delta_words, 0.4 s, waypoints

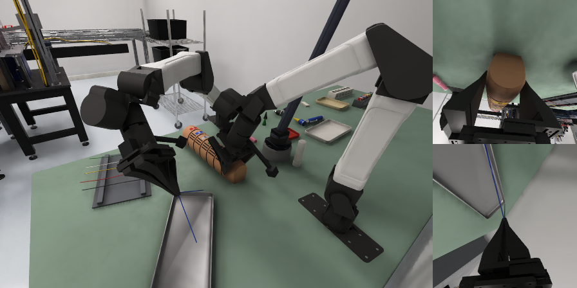R -77 323 323, 46 60 -65, 80 -60 1, 2. L 63 412 516, -26 90 36, -81 0 -58, 68. Camera 446, 1 53 85, 100 -2 0

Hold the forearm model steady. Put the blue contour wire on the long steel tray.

R right 2 down 12 away 5 tipaway 2 tipright 1 close 1 L right 0 tipaway 0 close 10
